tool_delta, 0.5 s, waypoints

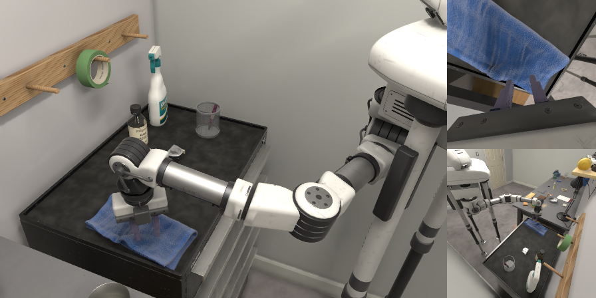R -144 694 630, 7 100 6, 96 -8 25, 34. Camera 754, 3 58 81, 100 -5 0

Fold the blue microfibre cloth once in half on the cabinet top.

R468548504506495571500
